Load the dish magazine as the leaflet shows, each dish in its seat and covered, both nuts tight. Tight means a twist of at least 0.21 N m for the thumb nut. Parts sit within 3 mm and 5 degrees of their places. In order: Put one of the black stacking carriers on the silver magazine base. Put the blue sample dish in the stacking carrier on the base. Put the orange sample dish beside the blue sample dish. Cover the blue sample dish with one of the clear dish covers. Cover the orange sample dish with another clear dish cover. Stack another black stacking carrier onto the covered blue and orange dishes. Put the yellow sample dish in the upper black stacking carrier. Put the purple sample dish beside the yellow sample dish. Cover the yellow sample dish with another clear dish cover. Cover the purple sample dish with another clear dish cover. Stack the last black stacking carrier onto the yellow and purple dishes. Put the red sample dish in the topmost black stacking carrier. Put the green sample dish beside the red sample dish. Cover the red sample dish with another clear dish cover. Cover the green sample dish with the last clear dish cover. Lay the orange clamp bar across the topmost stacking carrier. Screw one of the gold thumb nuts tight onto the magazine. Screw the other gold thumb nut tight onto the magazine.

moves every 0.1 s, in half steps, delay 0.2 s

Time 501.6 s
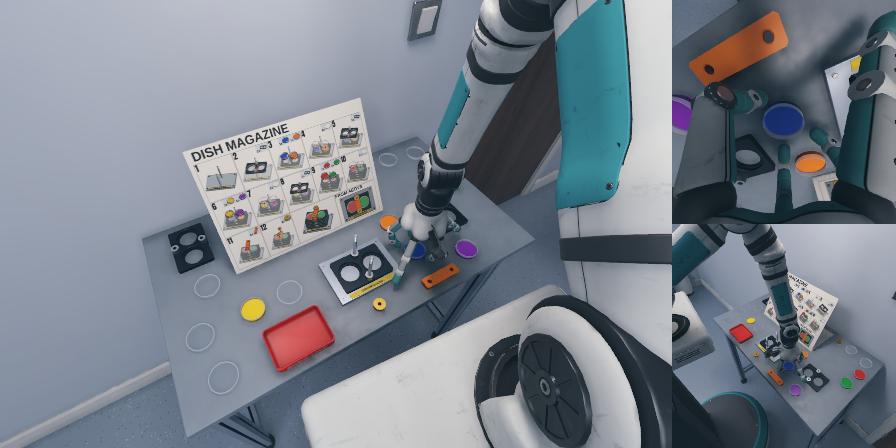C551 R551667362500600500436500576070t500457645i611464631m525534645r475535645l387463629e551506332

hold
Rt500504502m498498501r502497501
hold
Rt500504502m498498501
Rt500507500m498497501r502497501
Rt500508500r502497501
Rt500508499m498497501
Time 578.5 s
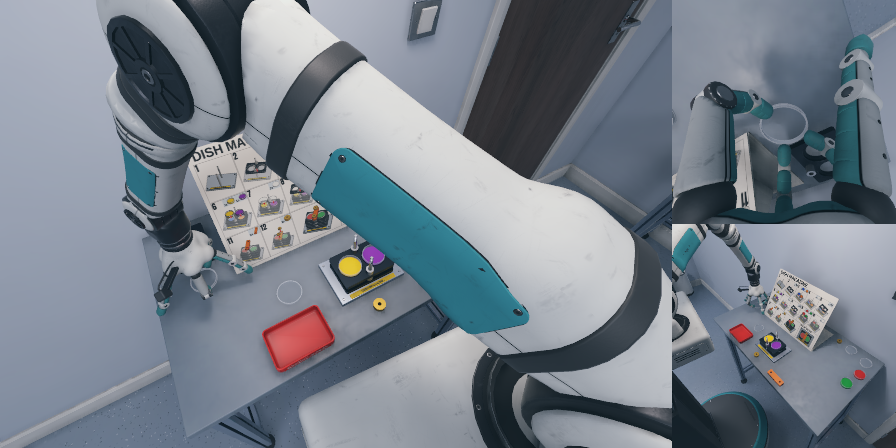C551 R427663338500600500449500586051t500467635i599468641m520527635r481527635l403468641e483522303

Ri502499498l495499496
hold
hold
R502482498
R505464495
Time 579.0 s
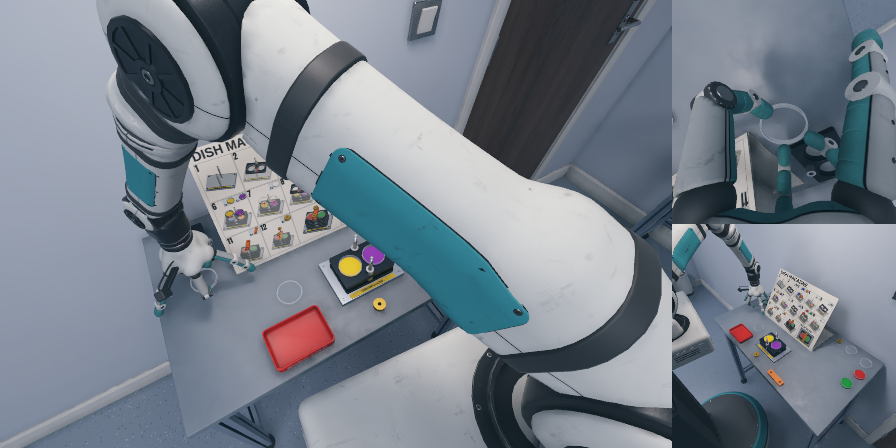C551 R427663338500600500449500586051t500467635i602467638m520527635r481527635l397467636e483522303

R520448485
R539442473500498500500
R561458458500494500500
R583482450500492500500
R598496462500492500500
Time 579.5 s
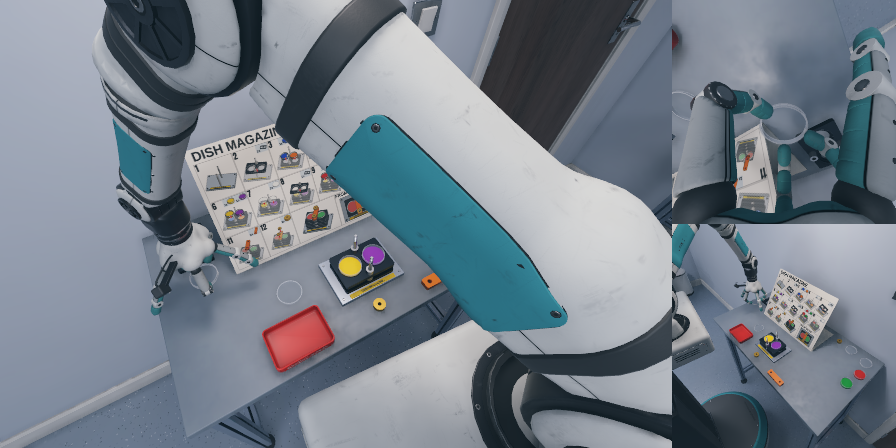C551 R432651334499600501448499585051t500467635i602467638m520527635r481527635l396467635e488512300

R607498481498490498500
R611498499498490498500
R608498511500490500500
R607498521500490500500
R606498528500490498500
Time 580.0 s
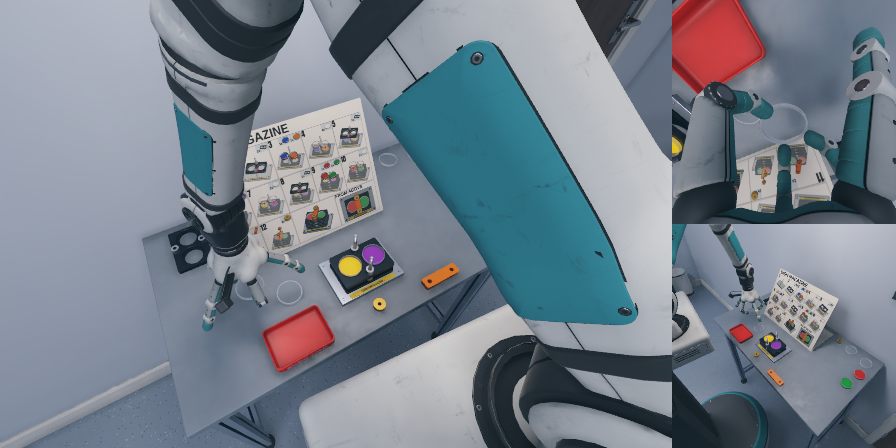C551 R460651328500600500441500580051t500467635i602467638m520527635r481527635l396467635e499499298

R605498532500490498500
R603498534500490498500
R603496536502490500500
R601498536502490500500
R595498535500492498500
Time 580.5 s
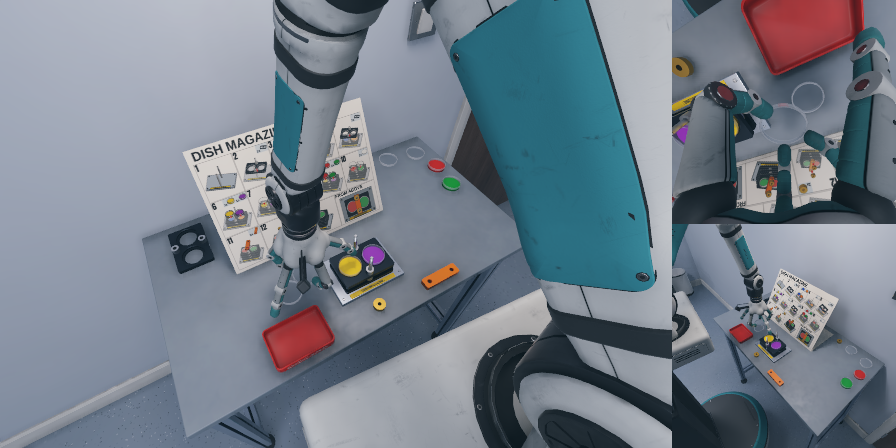C551 R488650337500600500433500574051t500467635i602467638m520527635r481527635l396467635e512494306

R584500530500492498500
R555510520
R527518509
R510514503
R504504500502498500500
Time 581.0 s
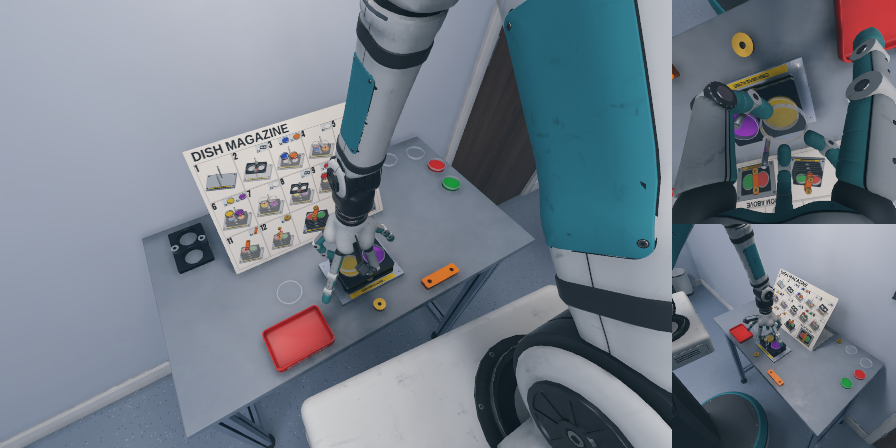C551 R509652344499600500428500569051t500467635i602467638m520527635r481527635l396467635e525493313

hold
R502498498500500500500
hold
hold
R502506500
R502514500
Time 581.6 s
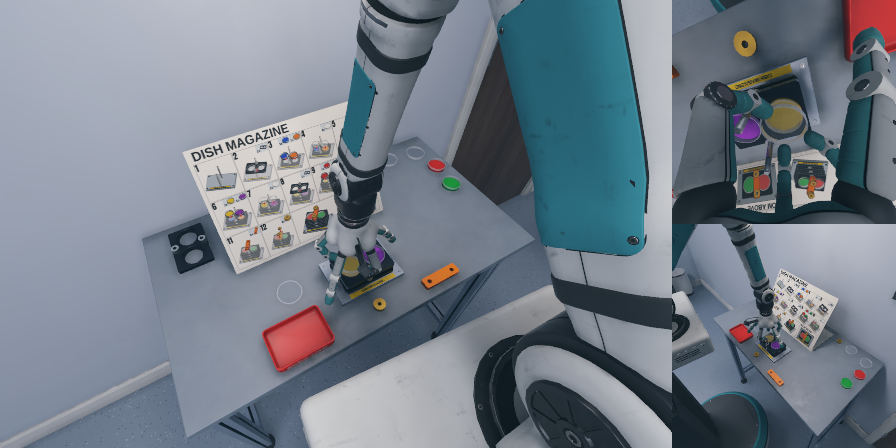C551 R510653344500600500428500569051t500467635i602467638m520527635r481527635l396467635e525494314

R502514500
R502510500
R502510498
R502508498
R502504500
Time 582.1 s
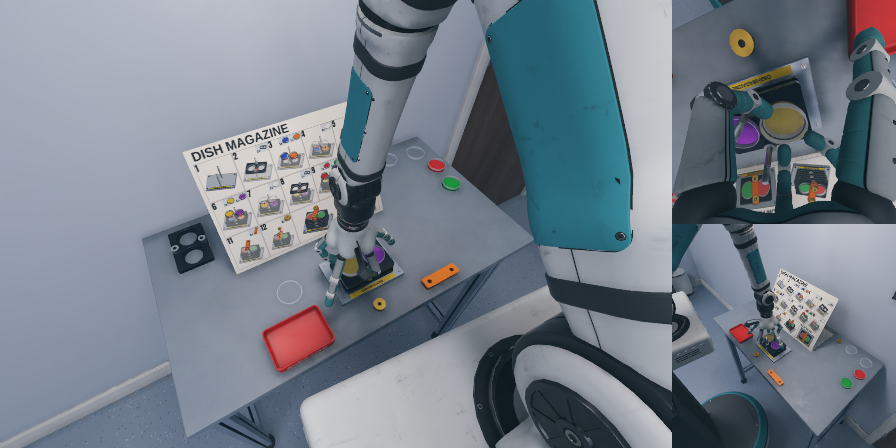C551 R509657345500600500428500569051t500467635i602467638m520527635r481527635l396467635e524497317

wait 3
Rt500504498i501500499m498497499r502497499l497499498
Rt500501500i500501500m500499500r500499500l500501500
R502498498500502500500t500499501i500500501m500500501r500500501l501500500
Rt500499502m501501502r499501502l501500501
R502498500t500498502m501502502
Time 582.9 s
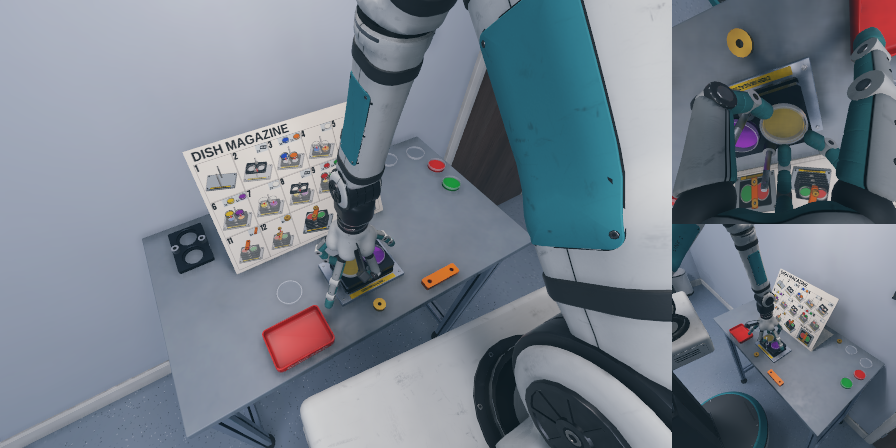C551 R509658345500600500428500569051t500467635i603467637m520527635r481527635l395466635e523498317

R502494500t500498502m501502502r499502502
R502482500t500495505m502504505r497504505
R502468496500502500500t500496504i502499498m502503504r498503504l499500499
R494452481500510500500i506498495m502502503r498502503l495498497
R479446460500522500500i507498494l495498496
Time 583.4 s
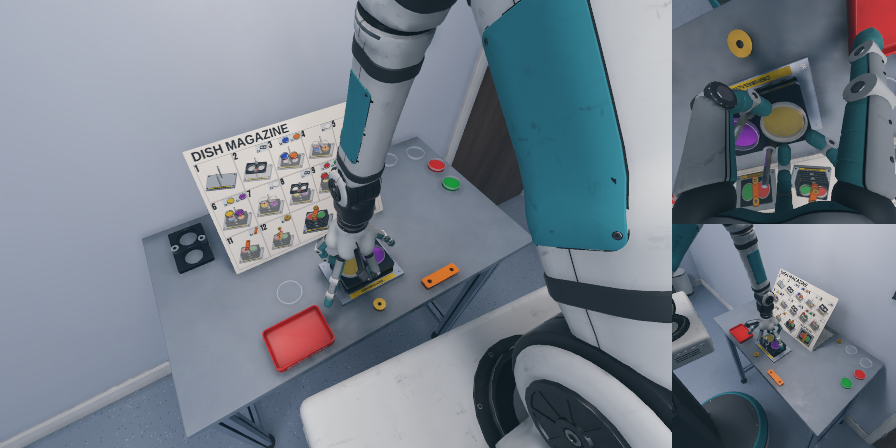C551 R509656345500600500428500570056t500464638i602467638m521529638r479530638l395466635e524496316

R459476430500540500500i508498493l495498496
R441516414500554500500i506498495l497499497
R418540439500564500500t500499500
R401544478500568502500l496499496
R401540512498560502500l496499496
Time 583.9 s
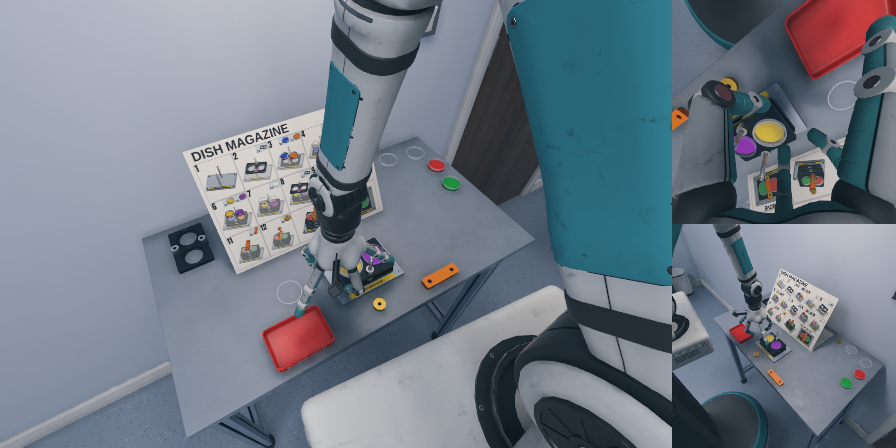C551 R500650331501600500451500587062t500461641i611464631m523531641r477532641l392465633e519490305

R415532530498548502500
R441526529500532502500
R468518518500518502500
R487508508500508502500
hold
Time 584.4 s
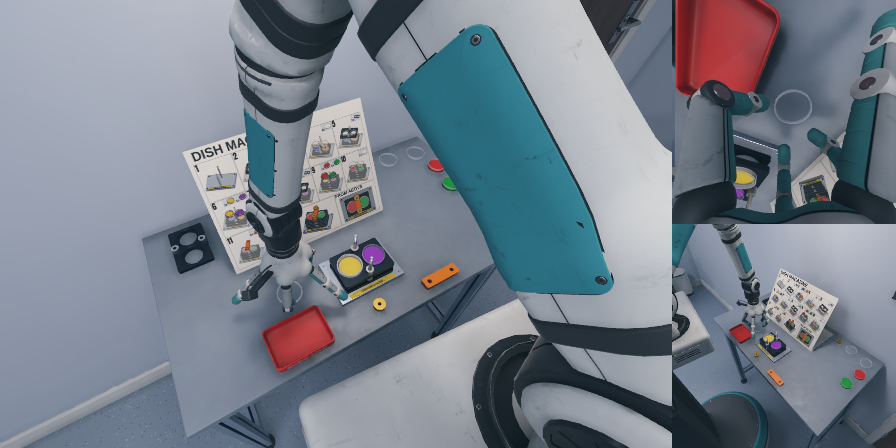C551 R477660333501600500499500600063t500460641i613463629m523531641r477532641l391465632e503502307

hold
hold
R502508500
R502520500
R502528500
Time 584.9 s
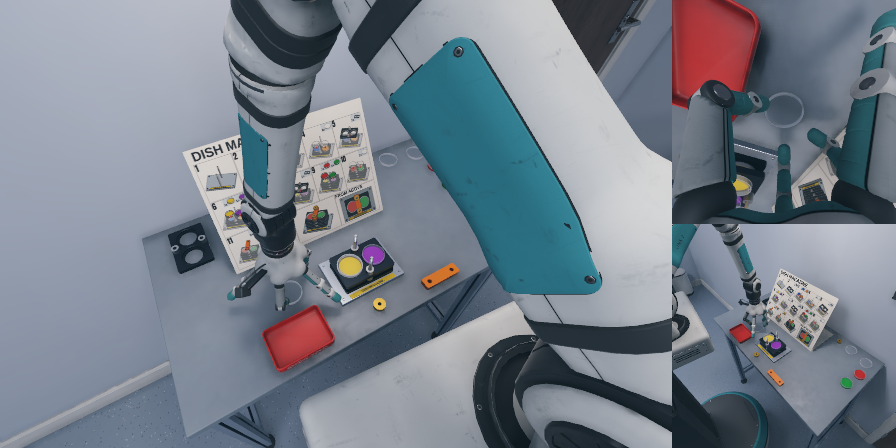C551 R475661334500600500503500600063t500460641i613463629m523531641r477532641l391465632e502503308

R502530500
R502524498
R502514498
R502506500
hold
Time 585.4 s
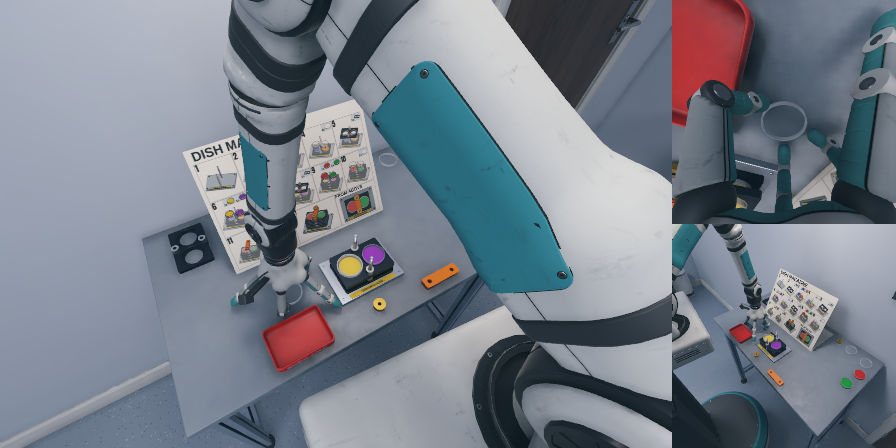C551 R475669334500600500503500600063t500460641i613463629m523531641r477532641l391465632e499509311

hold
hold
R502502498t500504496m498498496r502497496
R502504498t500508492m496495492r504495492
R502502500t500510492m494493492r505492492
Rt500506498m500500501r500500501l497499497
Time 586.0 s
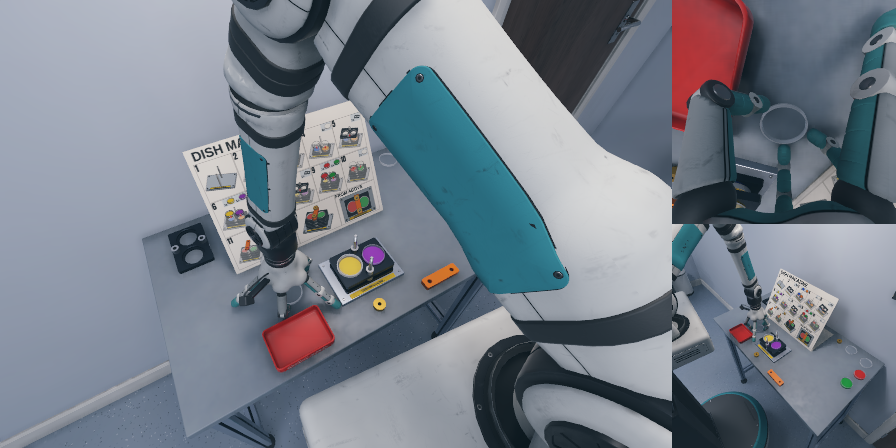C551 R475670334500600500503500600058t500463639i613463629m522530639r478530639l391465632e498510311

Rt500500503i498501501m500500503r500500503l499499498
Rt500498504i496501503l501500500
Rt500499501i496501504m498497498r502497498l501500501
Ri495502504
Rt500501499i495502504m498497497l499500499
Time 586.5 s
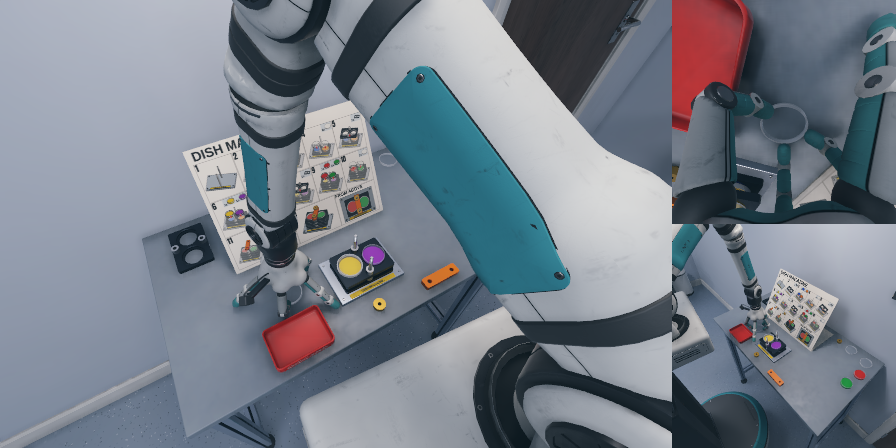C551 R475670334500600500503500600051t500468636i610464632m520528638r480528638l394465635e498510311

Rt500502498i495502504
R502500498i496501503
Rl502501502
Rl503501502
R504498500
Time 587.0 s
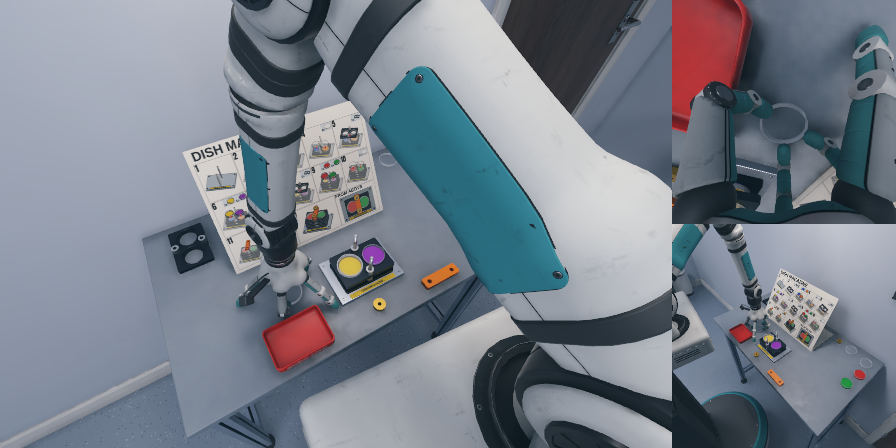C551 R475670334500600500503500600050t500467635i603466637m519527636r481527636l393466635e498510311

Rm499499499l501500500
Rt500504498m499498498r501498498l502500501
R502496498
hold
hold
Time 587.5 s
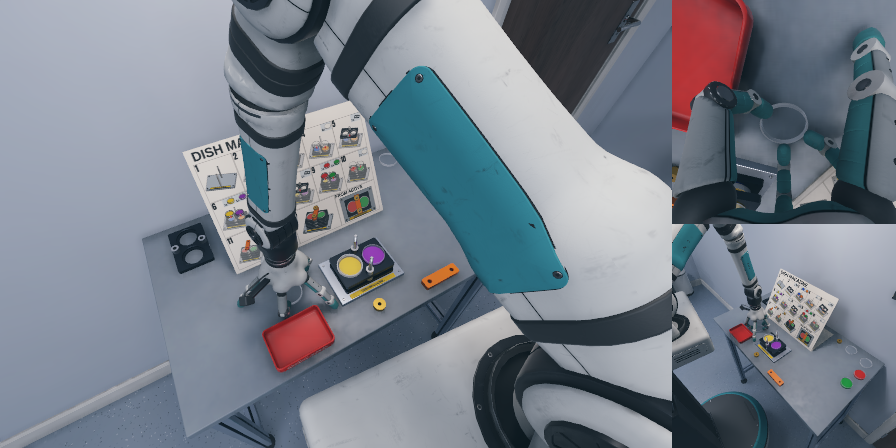C551 R475670334500600500503500600050t500467635i602467638m519527635r481527635l397466637e498510311

R502496500
R502484500
R502474500
R504468500
R504468500
R502480498
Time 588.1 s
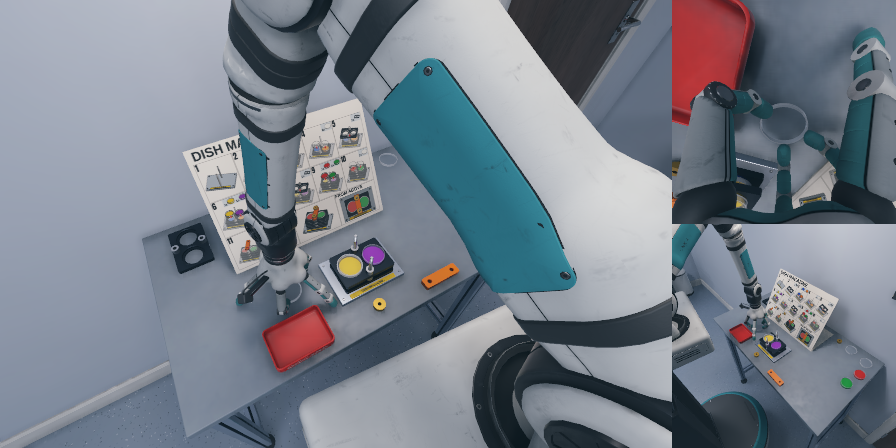C551 R475667334500600500503500600050t500467635i602467638m519527635r480527635l398467638e499508310

hold
R502498500
hold
hold
hold
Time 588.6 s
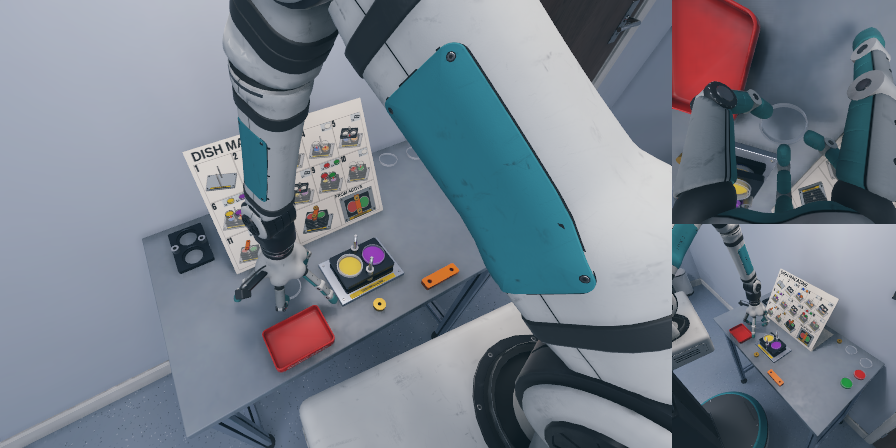C551 R475663334500600500503500600050t500467635i602467638m519527635r480527635l398467638e501504308

Rt500504497i502499498r501497498l498500498
hold
Rl497499497
Rt500504498i503499497r501497499l496498496
Ri503499497l495498496
Ri504499497l494498495
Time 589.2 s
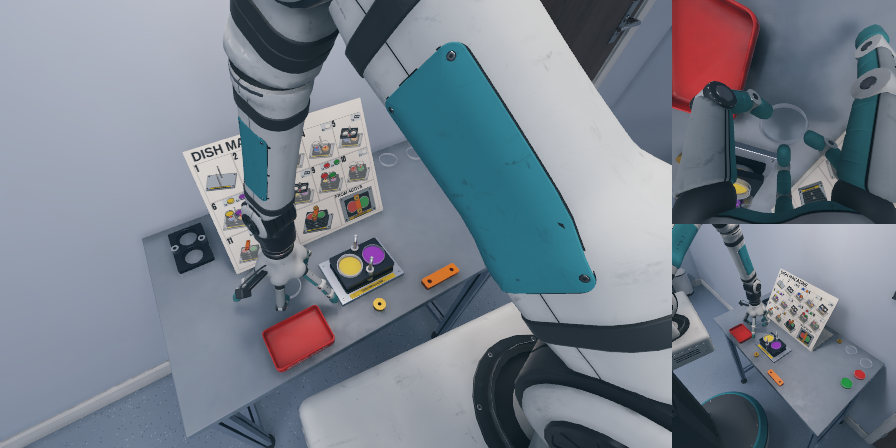C551 R475662334500600500503500600051t500467634i604466636m519527635r480527635l396466636e501504308

Ri505499496l494499495
hold
hold
R502482498
R504460500
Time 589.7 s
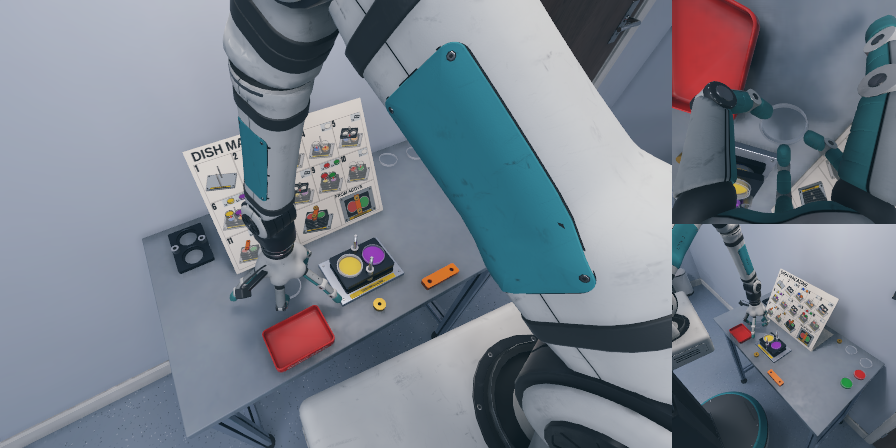C551 R475662334500600500503500600051t500467635i609465631m519527635r480527635l389464630e501504308

R512434503
R525416507500498500500
R554420518500494500500
R582434528500490500500
R597454537500488500500
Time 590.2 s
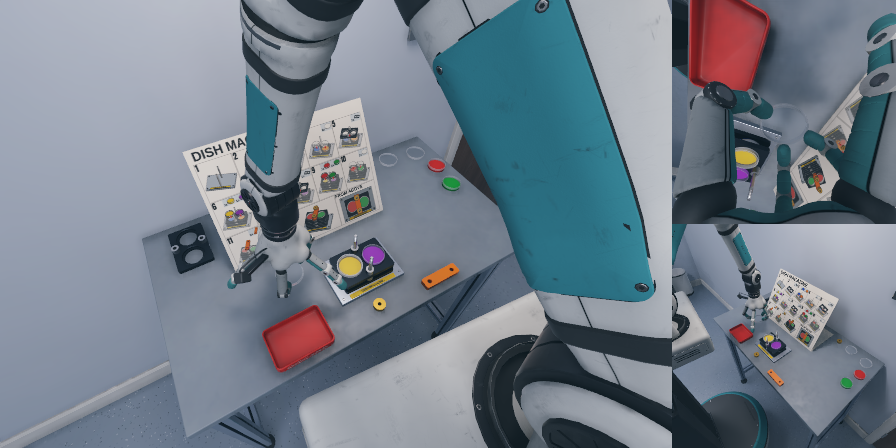C551 R478647335500600500501500600051t500467635i610464631m519527635r480527635l389464630e509495303

R603466538500488498500
R607472540500486498500
R607478540500486500500
R605498536500488498500
R597524535500488498500
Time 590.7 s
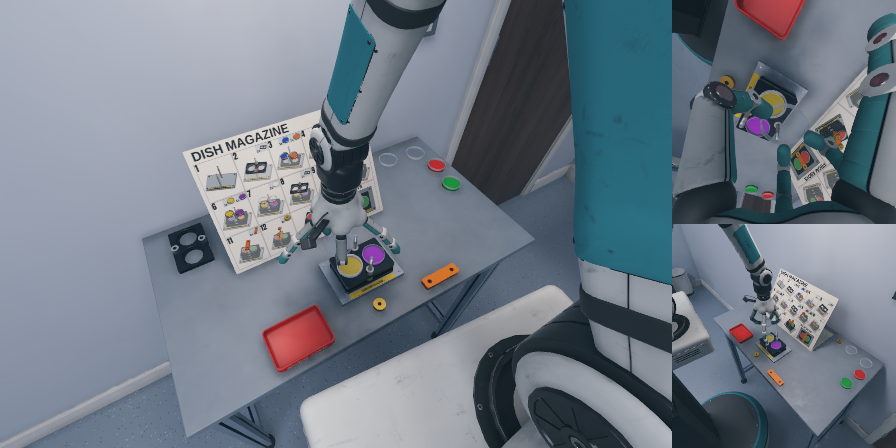C551 R505636345499600500489500599051t500467635i610464631m519527635r480527635l389465630e528485302

R567558524
R536580514502496498500
R513570505
R504546500
R502522498
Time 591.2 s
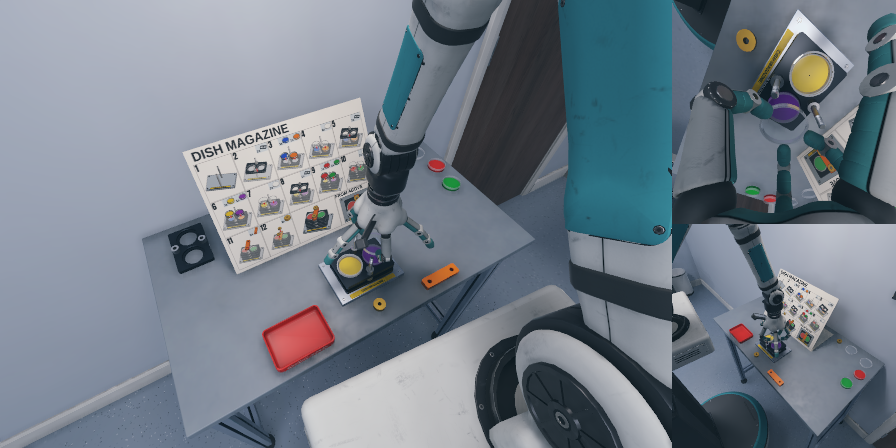C551 R523649352500600499482501598051t500467635i610464631m519527635r480527635l389465630e535490314

hold
hold
hold
R502508498
R502514498
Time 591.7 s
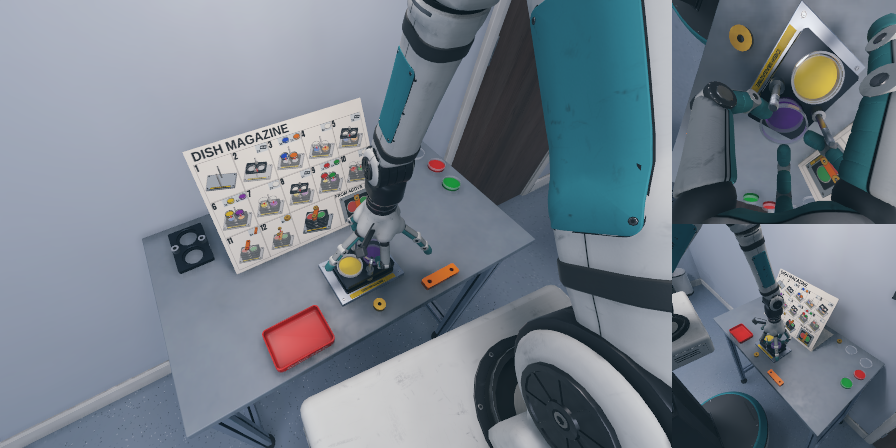C551 R523653352500600500482500598051t500467635i610464631m519527635r480527635l389465630e534495318

R502514498
R502512500
R502510500
R502508500
hold
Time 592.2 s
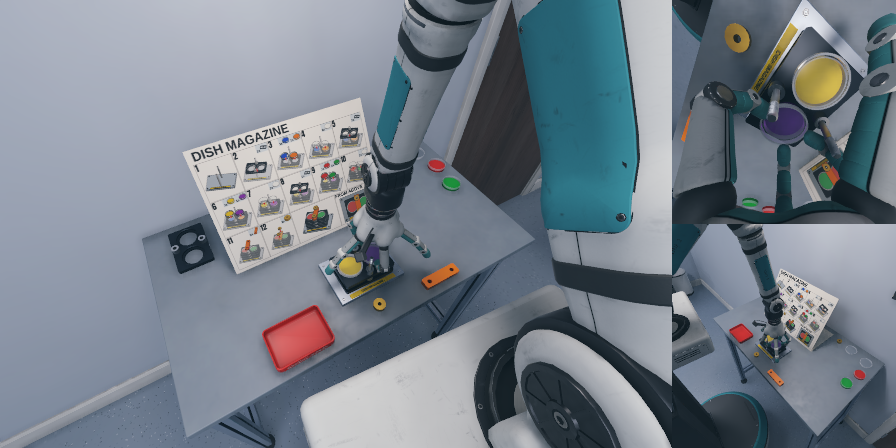C551 R523657352500600500482500598051t500467635i610464631m519527635r480527635l389465630e533497321

R502500498
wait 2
Rt500503498i501499499m499498499r501498499
Rt500501500i501500500m500499500r500499500l500499500
Rt500500501i500501500m500500501r500500501l500499500
R502498500500498500500t500499501i499501501m501501501r499501501l500501500
Rt500498502m501501502r499501502l500501500
R502496500m501502502r499502502
R502488498t500496504i501499499m503504505r497504505l499499500
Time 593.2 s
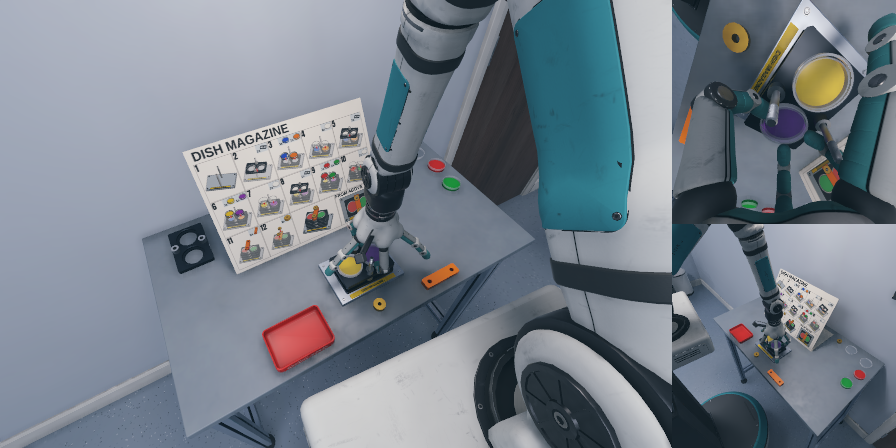C551 R523658352500600500481500598051t500467635i610465631m519527635r480527635l389464630e533498322

R502478498t500495505i502499499l500499500
R502464498t500496504l500499500
R502450498i501499499l499499500
R502438498l499500500
R502436500500502500500i501500499l499500499
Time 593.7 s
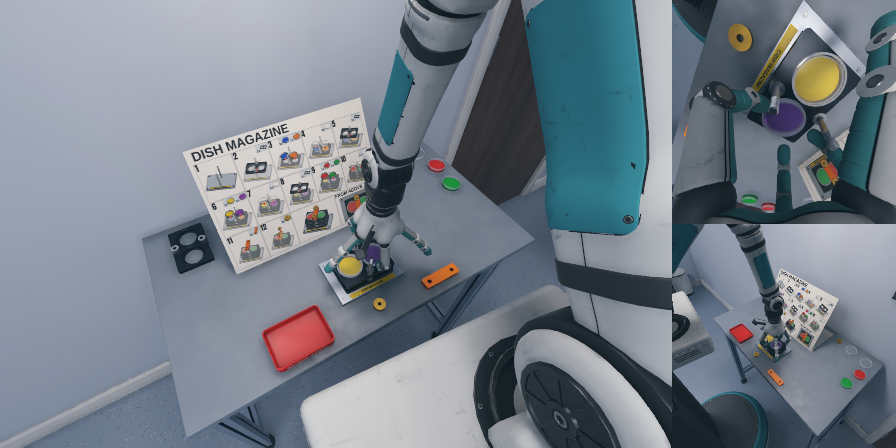C551 R523653352500600500481500598062t500461641i612464630m523532641r477532641l389464630e534495318

R502450500i501500499
R502466500
R502482500
hold
Rl500500501
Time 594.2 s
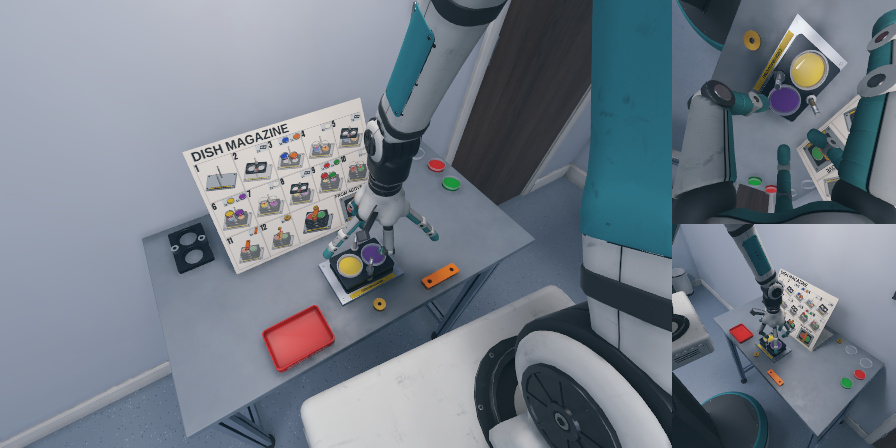C551 R523640352500600500482500598063t500460641i613464629m523532641r477532641l388464629e537486308

hold
Rt500501500i500500501m500500501r500500501
Rt500506503i495502505m498496502r503497502l512505510
Rt500526504i461514524m499499510r502500510l537515524
Rt500544499i434525528m494492513r508493513l564526526
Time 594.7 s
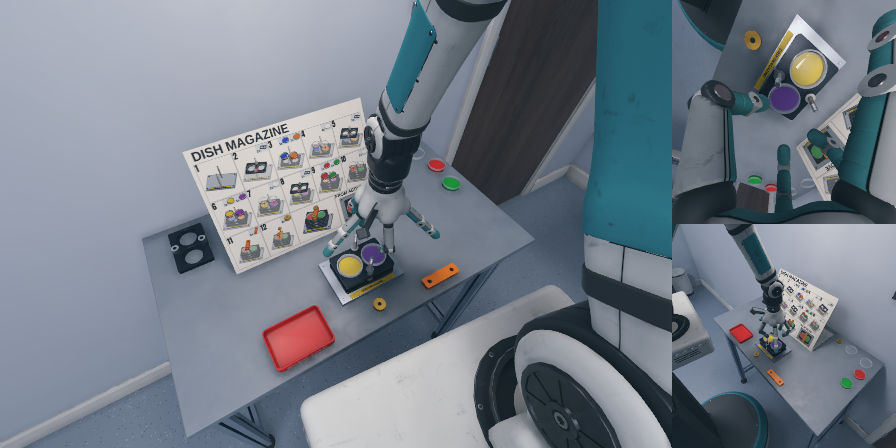C551 R523639352500600500482500598063t500461641i613464629m523532641r477532641l387463629e537485307

Rt500556487i424529520m493492511r508493511l572529517
Ri446521507m492490505r509490505l552521507
Ri471511500l528511500
Rt500509492i489504499m497497500r503497500l511504499
Rt500501499i490502496m498497496r502497496l511503496
